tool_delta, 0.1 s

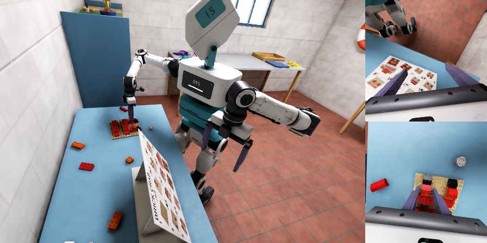R -273 717 1004, 0 100 -1, 42 0 -91, 42. L 193 463 448, 0 100 0, 75 0 -66, 128. Base. Camera 1533, 7 58 81, 99 -12 0

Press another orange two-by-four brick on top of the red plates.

R500500475 L500500500 B500500500
